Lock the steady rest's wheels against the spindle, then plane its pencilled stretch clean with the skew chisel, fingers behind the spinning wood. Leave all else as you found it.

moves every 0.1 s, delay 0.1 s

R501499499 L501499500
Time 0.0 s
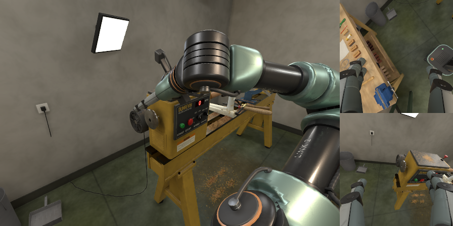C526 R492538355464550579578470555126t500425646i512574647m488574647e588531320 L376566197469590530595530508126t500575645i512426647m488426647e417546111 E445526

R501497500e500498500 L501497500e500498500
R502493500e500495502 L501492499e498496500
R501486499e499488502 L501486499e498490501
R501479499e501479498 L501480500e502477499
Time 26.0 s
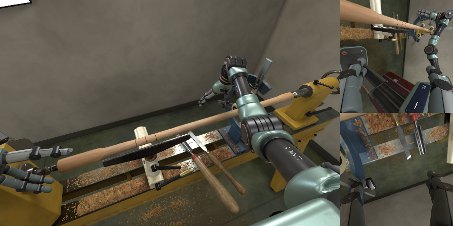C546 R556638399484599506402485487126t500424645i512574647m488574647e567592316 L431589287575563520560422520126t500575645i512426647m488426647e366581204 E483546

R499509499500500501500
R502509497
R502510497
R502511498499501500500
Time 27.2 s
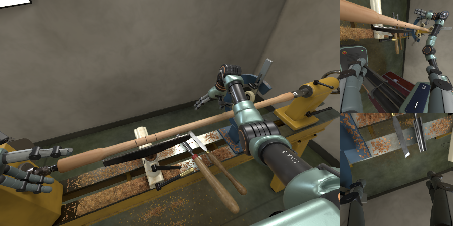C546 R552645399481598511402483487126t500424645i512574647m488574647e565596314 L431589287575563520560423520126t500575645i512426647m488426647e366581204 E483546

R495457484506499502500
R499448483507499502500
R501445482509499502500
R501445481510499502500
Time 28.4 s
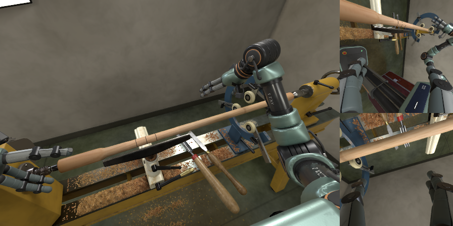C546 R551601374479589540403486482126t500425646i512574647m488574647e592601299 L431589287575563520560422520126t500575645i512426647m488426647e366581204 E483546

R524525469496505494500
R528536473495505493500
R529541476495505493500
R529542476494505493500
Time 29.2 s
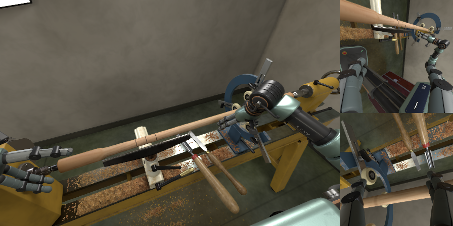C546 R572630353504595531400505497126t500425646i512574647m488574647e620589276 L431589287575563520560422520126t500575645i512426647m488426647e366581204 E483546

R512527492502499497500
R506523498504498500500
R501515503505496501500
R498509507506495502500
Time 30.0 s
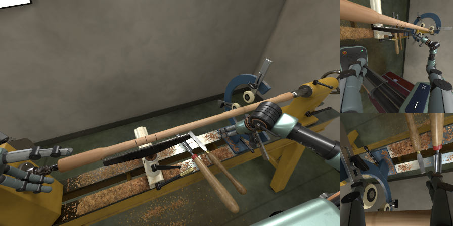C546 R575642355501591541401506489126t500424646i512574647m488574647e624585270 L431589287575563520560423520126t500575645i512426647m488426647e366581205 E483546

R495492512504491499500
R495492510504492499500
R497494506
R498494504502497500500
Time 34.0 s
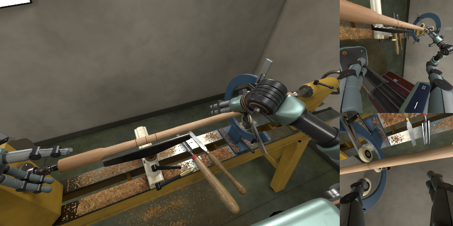C546 R560607362500576565401508491126t500425645i512574647m488574647e621586277 L431589287575563520560422520126t500575645i512426647m488426647e366581204 E483546

R506483521505499502500
R515492520503502500500
R519500517502504499500
R517504514502503500500
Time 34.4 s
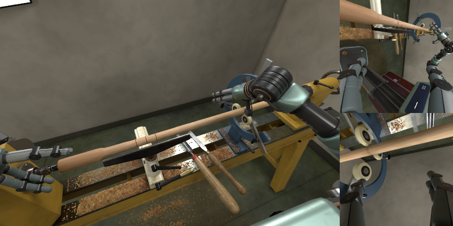C546 R564601371499572569401507492126t500425645i512574647m488574647e620585280 L431589287575563520560422520126t500575645i512426647m488426647e366581204 E483546

R512509509501502501500
R507512506501500501500t500497499
R505516505500499503500t500493497
R505518505499499504500t500492497
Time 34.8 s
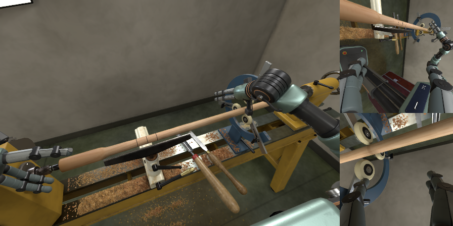C546 R567605375499571570400504494126t500431648i512574647m488574647e622584279 L431589287575563520560422520126t500575645i512426647m488426647e367581205 E483546

R505517504499500504500t500490496
R504515503498500504500t500488496
R505509502t500487495
R504503500498500502500t500487495
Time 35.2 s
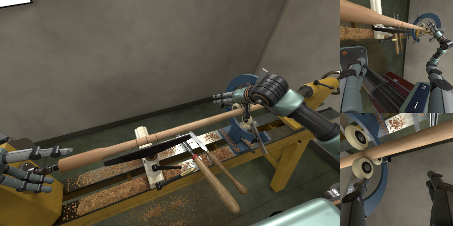C546 R567610376496572569400500494126t500430648i512574647m488574647e622586278 L431589287575563520560422520126t500575645i512426647m488426647e367581205 E483546

R504497496498502501500t500487494
R502489491498503500500t500492496
R499480486498504499500t500502500
R497473483498505498500t500504501
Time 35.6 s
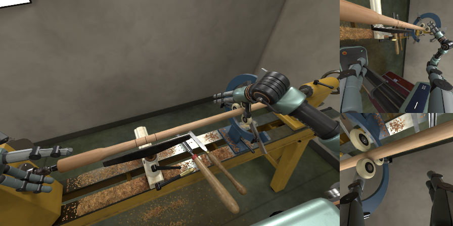C546 R566607373498574568400500497126t500419643i512574647m488574647e621585278 L431589287575563520560423520126t500575645i512426647m488426647e366581204 E483546

R496465481499504497500t500505502
R498461484500503496500
R500464497502500498500t500502501
R500475510502498502500
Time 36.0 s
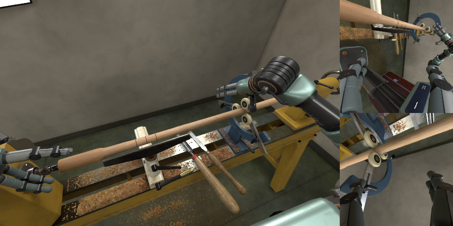C546 R566593368505574567400504502126t500424645i512574647m488574647e621582282 L431589287575563520560422520126t500575645i512426647m488426647e366581204 E483546

R501488513502497503500
R501499508501498502500
R501505502500499501500
R501508498499500501500
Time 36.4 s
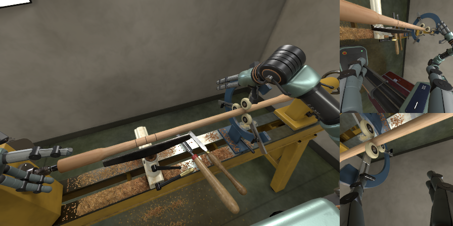C546 R565590372500573568400501499126t500424645i512574647m488574647e619582284 L431589287575563520560423520126t500575645i512426647m488426647e366581204 E483546

R501509497499501501500
R501509498499501501500
R501510500t500501501
R500510501499500502500
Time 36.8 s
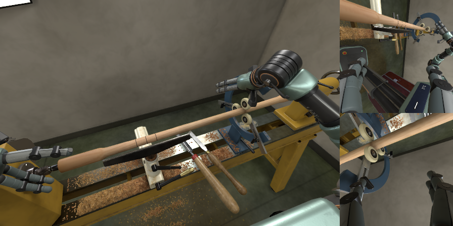C546 R566593372500574567400500499126t500424645i512574647m488574647e620582284 L431589287575563520560422520126t500575645i512426647m488426647e366581204 E483546

R499509502500499502500
R499507503501498502500
hold
R500500501
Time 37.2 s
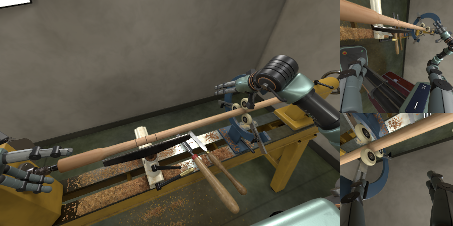C546 R565597373498574568400499498126t500424645i512574647m488574647e620583283 L431589287575563520560422520126t500575645i512426647m488426647e366581204 E483546

hold
hold
R491500496500499501500t500506501i500496500m500496500
R481502490499499502500t500513500i500488500m500488500
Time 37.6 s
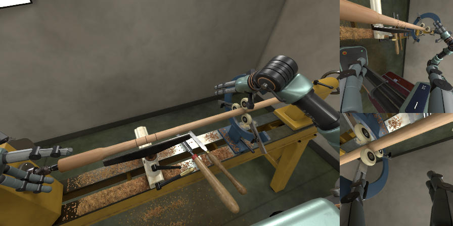C546 R565597373498574568400499498126t500424645i512574647m488574647e619584283 L431589287575563520560422520126t500575645i512426647m488426647e366581205 E483546

R476508484494496504500
R478515481488493506500t500511499i500489499m500489499
R486518481486492508500t500507500i500489500m500489500
R492521481485491510500t500506500i500489500m500489500
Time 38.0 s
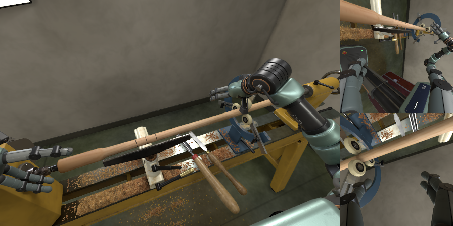C546 R556602367488580558401491492105t500438645i512560647m488560647e614592284 L431589287575563520560422520126t500575645i512426647m488426647e367581204 E483546

R497521482485491510500t500506500i500488500m500488500
R500522483484492510500t500506500i500489500m500489500
R500523483484493511500t500507500i500488500m500488500
R500524482485493512500t500508500i500488500m500488500
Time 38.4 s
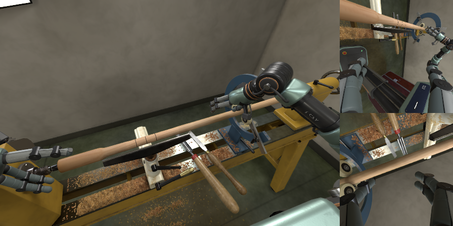C546 R553611360471588537404475485084t500445646i512546647m488546647e620584281 L431589287575563520560423520126t500575645i512426647m488426647e366581204 E483546

R502525482486493513500t500509500i500488500m500488500
R504528481486494514500t500509500i500495500m500495500
R506531480487495515500t500509500i500495500m500495500
R508535480488497517500t500509500
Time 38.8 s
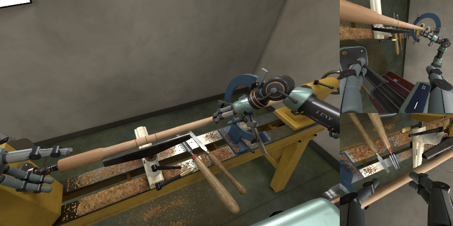C546 R554623352452586516413454484063t500455646i512535647m488535647e626574277 L431589287575563520560422520126t500575645i512426647m488426647e366581204 E483546

R511537480490500518500t500500499i500498500m500498500
R513538480493502518500t500507499i500493499m500493499
R516540478495505518500t500503500i500499500m500499500
R518540475496508518500t500505500
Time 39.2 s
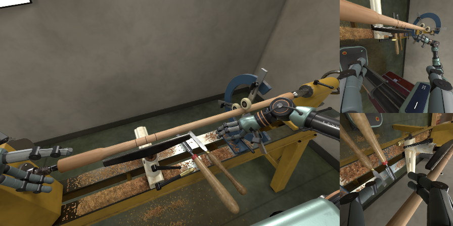C546 R558639344431572506427432491053t500461645i512531646m488531646e629569273 L431589287575563520560422520126t500575645i512426647m488426647e366581204 E483546

R521535473497510516500t500504500i500499500m500499500
R523533471497511514500t500502500i500502500m500502500
R526529470498513512500
R529528468499515511500
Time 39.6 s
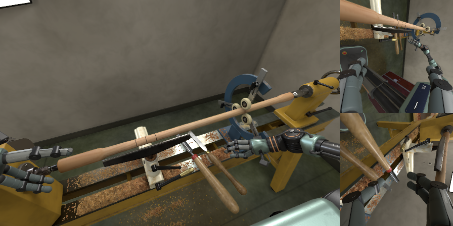C546 R567654334418556514444417504049t500466645i512531647m488531647e630570267 L431589287575563520560423520126t500575645i512426647m488426647e366581204 E483546

R535527467500517508500
R538526467501518507500
R537524467502519505500
R532523467503520504500
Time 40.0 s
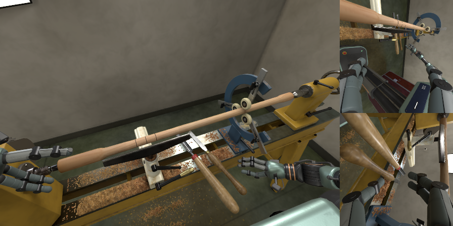C546 R581665321418546535457411516050t500466645i512533647m488533647e632571258 L431589287575563520560423520126t500575645i512426647m488426647e366581204 E483546

R526521466502520503500
R519520465502519503500
R511520464502520503500
R503518465502520503500
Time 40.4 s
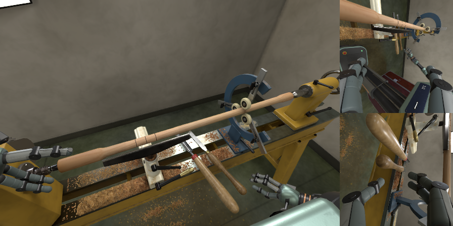C546 R591674308430541558467409524050t500466645i512533647m488533647e630578241 L430589287575563520560423520126t500575645i512426647m488426647e366581205 E483546

R495517468502519502500
R489517471501519502500
R486515478501516502500
R487511485501513502500
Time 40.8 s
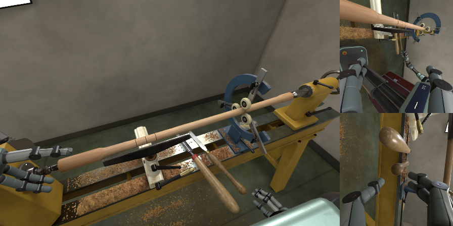C546 R590681296448537577478407530050t500466645i512533647m488533647e622586222 L430589287575563520560423520126t500575645i512426647m488426647e366581205 E483546

R491506493501507501500
hold
hold
hold
